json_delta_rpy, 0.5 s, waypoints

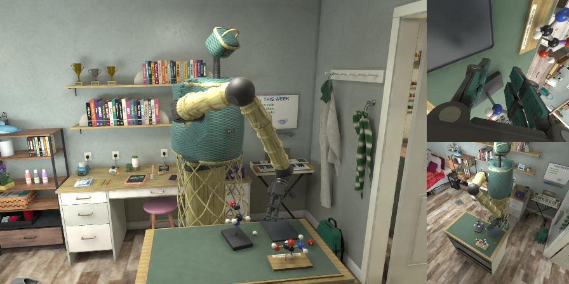R 613 -24 112, 35 -57 -74, 60 -48 64, 36. Camera 1572 -811 769, -86 44 -25, 46 89 -1

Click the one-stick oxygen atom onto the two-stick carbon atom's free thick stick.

{"arm": {"position": {"x": 64.7, "y": 51.1, "z": -2.7}, "rotation": {"roll": 18.4, "pitch": -8.9, "yaw": -28.3}}}
